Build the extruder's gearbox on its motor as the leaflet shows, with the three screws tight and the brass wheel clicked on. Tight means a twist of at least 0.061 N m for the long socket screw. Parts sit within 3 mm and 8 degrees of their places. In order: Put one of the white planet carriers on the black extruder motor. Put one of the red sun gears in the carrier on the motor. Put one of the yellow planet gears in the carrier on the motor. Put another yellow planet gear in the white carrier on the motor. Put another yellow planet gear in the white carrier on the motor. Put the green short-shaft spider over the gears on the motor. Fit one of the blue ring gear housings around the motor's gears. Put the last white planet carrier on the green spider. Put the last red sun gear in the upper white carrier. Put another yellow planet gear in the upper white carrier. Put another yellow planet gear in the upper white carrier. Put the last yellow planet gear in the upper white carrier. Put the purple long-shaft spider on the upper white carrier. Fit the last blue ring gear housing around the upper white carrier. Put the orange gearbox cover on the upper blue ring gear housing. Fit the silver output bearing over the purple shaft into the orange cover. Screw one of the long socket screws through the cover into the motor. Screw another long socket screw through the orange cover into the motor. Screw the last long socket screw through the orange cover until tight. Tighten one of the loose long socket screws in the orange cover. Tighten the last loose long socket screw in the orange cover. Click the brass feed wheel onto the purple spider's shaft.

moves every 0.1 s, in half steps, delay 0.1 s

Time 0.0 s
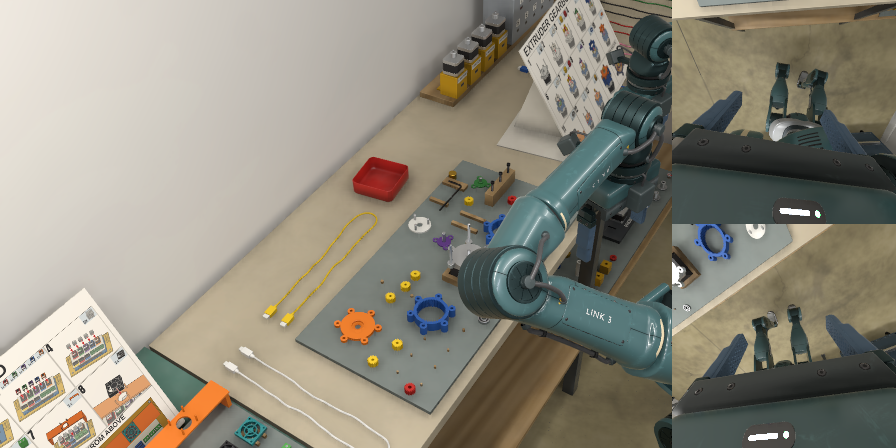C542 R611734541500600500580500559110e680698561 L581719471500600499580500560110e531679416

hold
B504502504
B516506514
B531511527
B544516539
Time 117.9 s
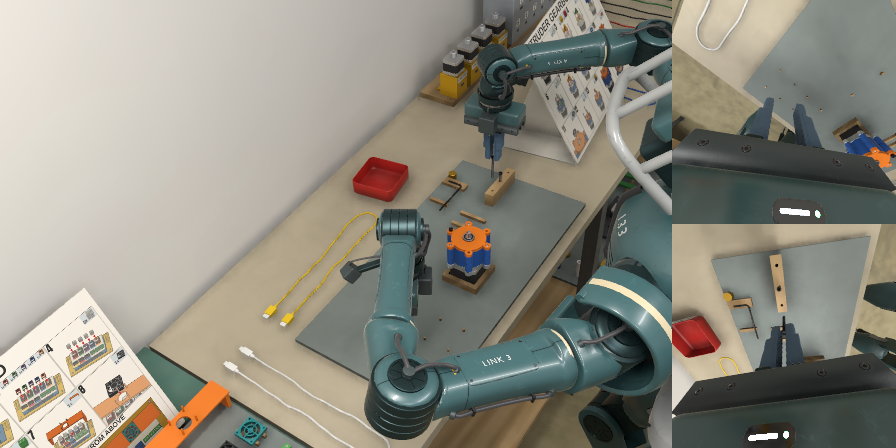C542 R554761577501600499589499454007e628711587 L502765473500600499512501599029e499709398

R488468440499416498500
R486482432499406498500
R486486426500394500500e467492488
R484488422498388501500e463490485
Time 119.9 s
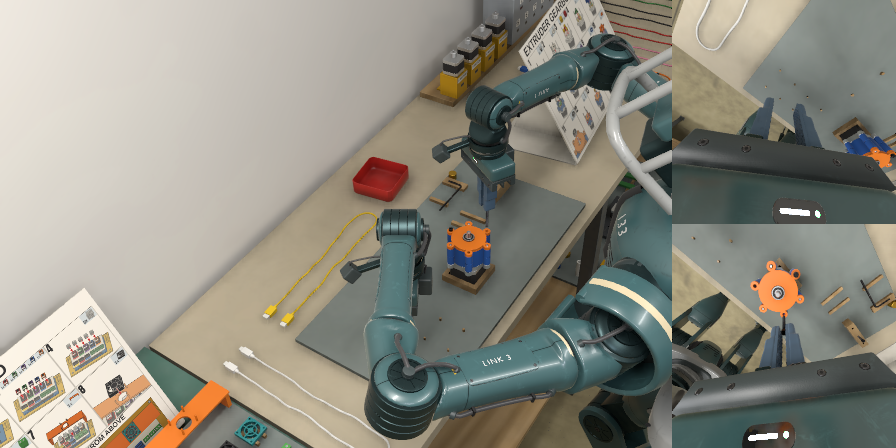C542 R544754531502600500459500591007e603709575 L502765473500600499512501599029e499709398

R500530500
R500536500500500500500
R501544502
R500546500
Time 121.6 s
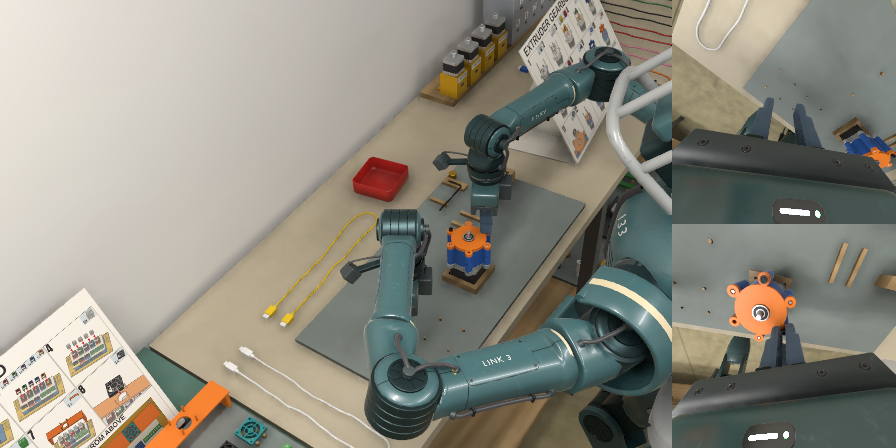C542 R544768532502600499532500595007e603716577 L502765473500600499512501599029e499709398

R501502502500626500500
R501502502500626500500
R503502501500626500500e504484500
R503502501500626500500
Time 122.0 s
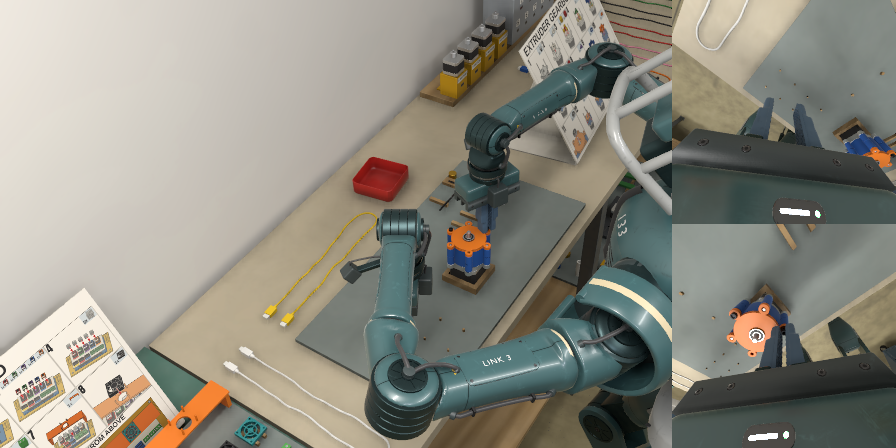C542 R544768532501600498594499534007e604715577 L502765473500600499512501599029e499709398

R503502501500626500500
R502502499500626500500
R502502499499626498500
R502502499499624498500
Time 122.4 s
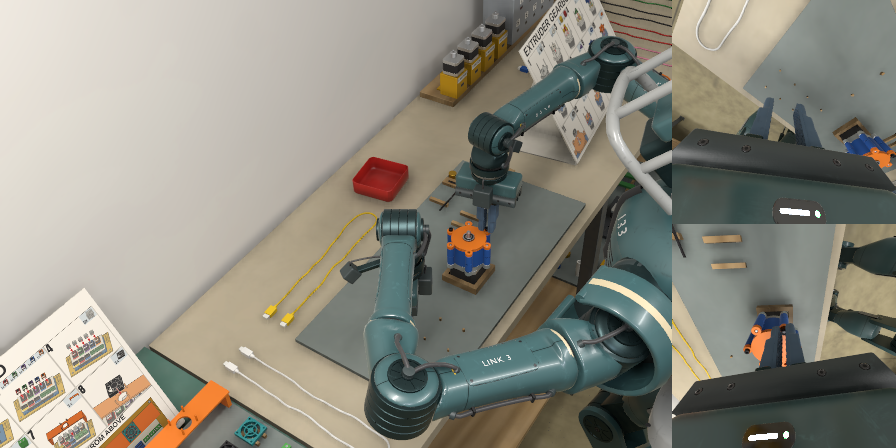C542 R545768532500600498585499447007e605712577 L502765473500600499512501599029e499709398

R502502499500624500500e500480496
R502502499502626499500
R500502500502624499500
R500502500500624500500
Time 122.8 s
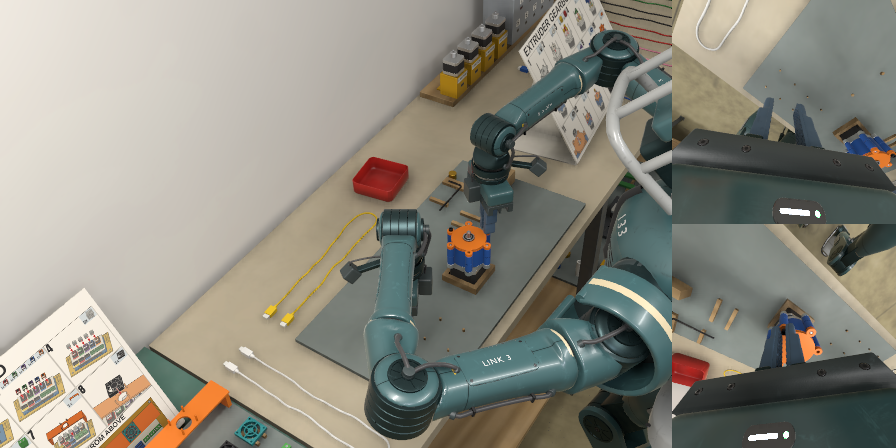C542 R545768531499600499511499401007e605708577 L502765473500600499512501599029e499709398

R500502500500626500500
R499502498500626500500
R499502498500624500500
R500502500500624500500e496478491
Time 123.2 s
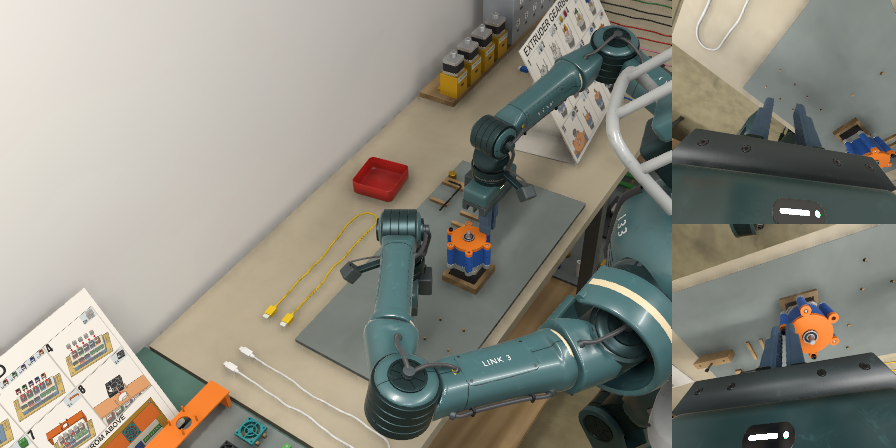C542 R545768531499600501429500429007e605705576 L502765473500600499512501599029e499709398

R498502501500624500500
R498502501500626500500
R498502501500624500500
R498502501500616500510
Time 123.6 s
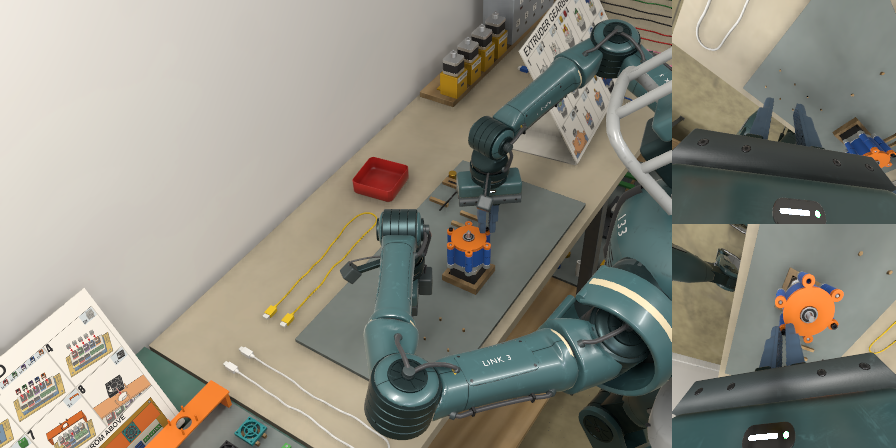C542 R544768531500600502401500511007e604701574 L503765473500600499512501599029e499709398

R498502501500576500507
R498498501500530500500
R500498500
R500500500500492500500
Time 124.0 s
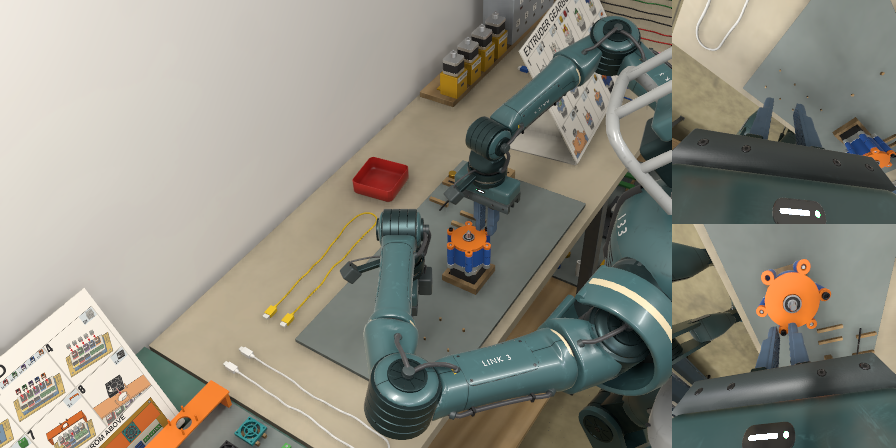C542 R544769531501600502422500562014e604699573 L502765473500600499512501599029e499709398

R502500499498450501500
R502500499498404501500
R500500500498380501500e503514507
R500502500499376498500
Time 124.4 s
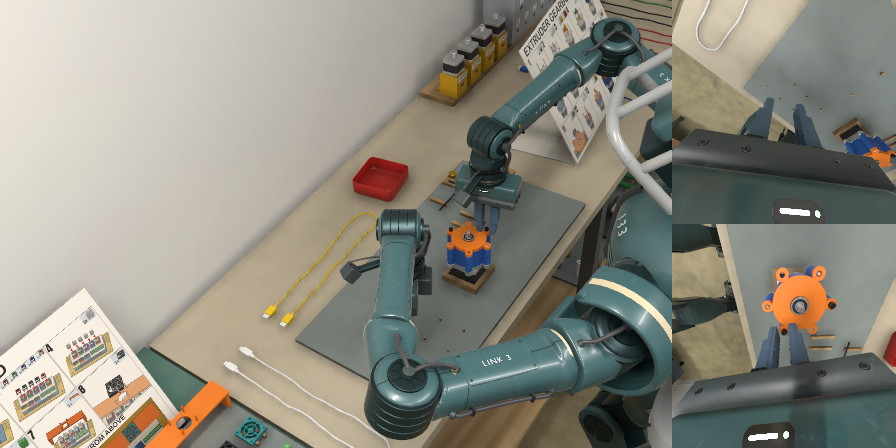C542 R544768531501600501405500533014e604701574 L502765473500600499512501599029e499709398

R500502500499374498500
R502502499497374499500
R503500501498376501500
R501500502500376500500
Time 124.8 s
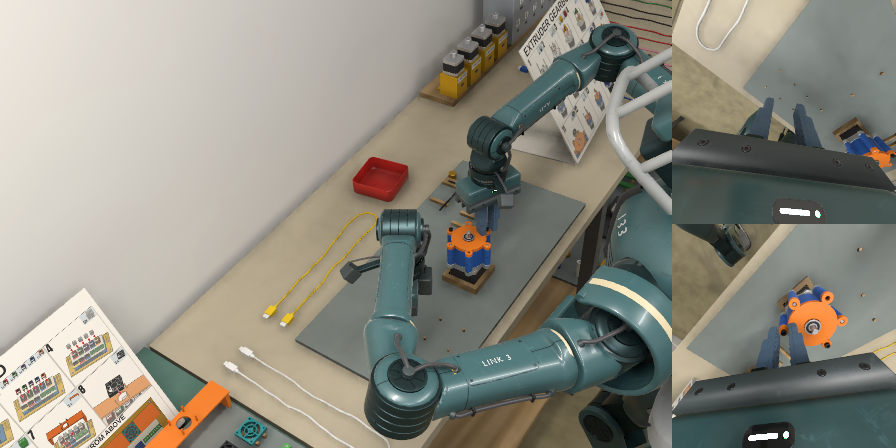C542 R544769531501600500416501446014e604705575 L502765473500600499512501599029e499709398

R500500500500376500500
R500500500500374500500
R501500502500374500500e502512504
R501500502500376500500
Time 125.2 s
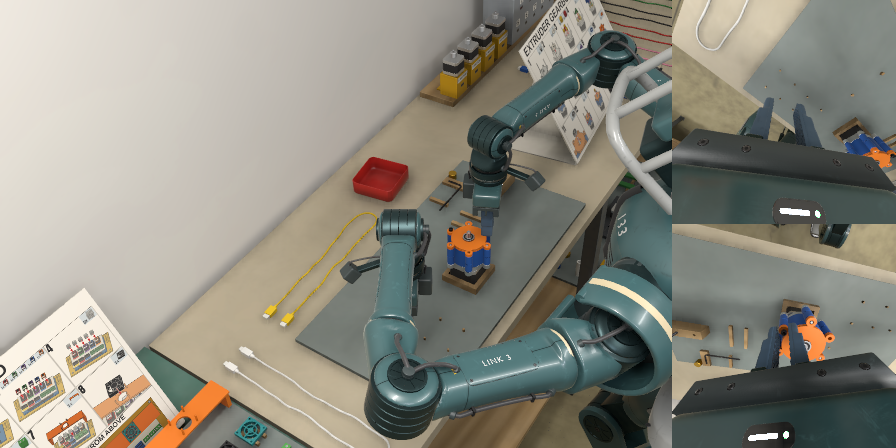C542 R545769531501600500489500401014e604709576 L502765473500600499512501599029e499709398

R500500500500376500500
R498500501500376500500
R498500501500376500500
R500500500499376498500e501506502
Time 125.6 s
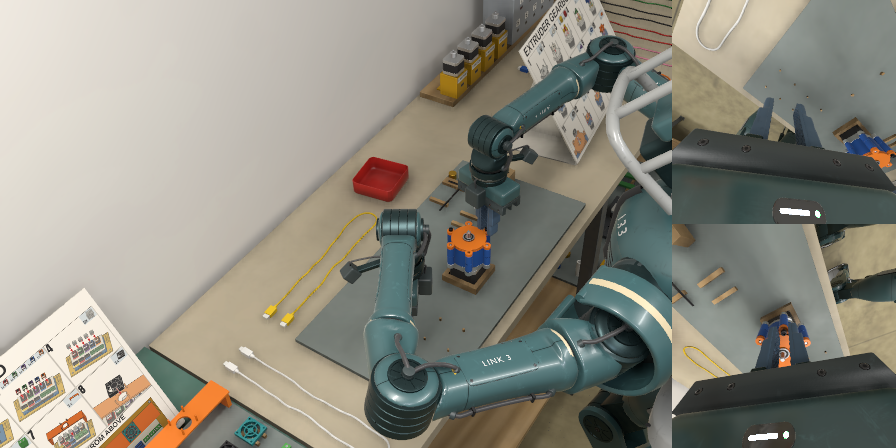C542 R545769532501600500571500429014e604712577 L502765473500600499512501599029e499709398

R500500500499374498500
R498500501500374500500
R498502501498374501500
R500500500500376500500
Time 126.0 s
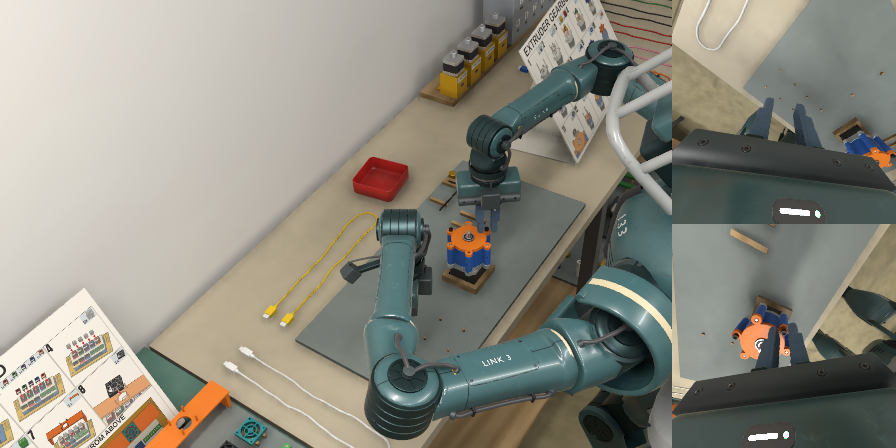C542 R544769532501600500599499512014e604714577 L502765473500600499512501599029e499709398

R500500500500376500500
R499500498500376500500
R500500500500376500500e500502500
R499500498500374500500
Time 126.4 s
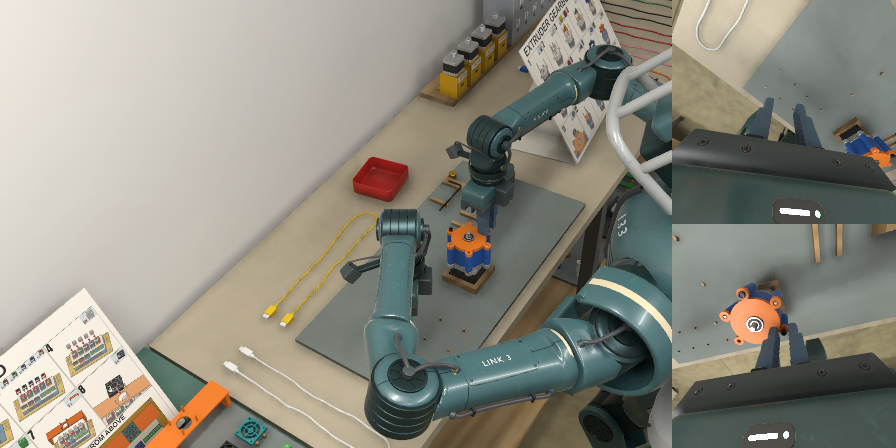C542 R544769532501600500553500585014e604716577 L502765473500600499512501599029e499709398

R499500498500374500500
R499500498500384500500
R500500500500426500500
R500500500500470500500
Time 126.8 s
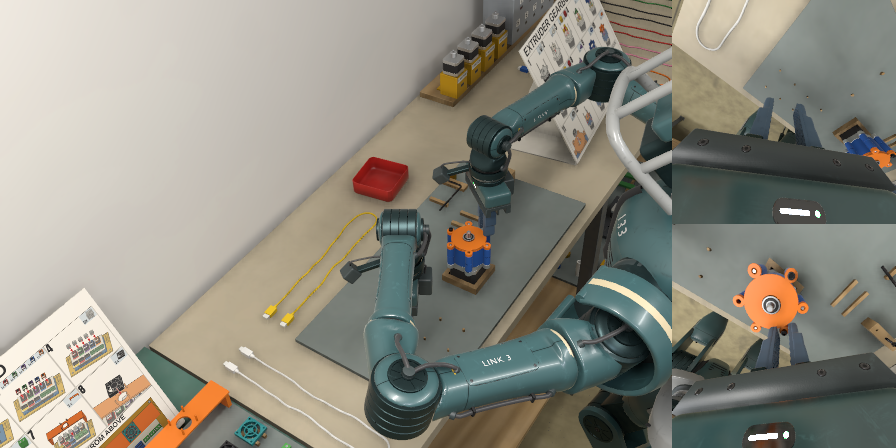C542 R544769531501600500469500595014e603717577 L502765473500600499512501599029e499709398

hold
hold
R500500500500502500486
hold
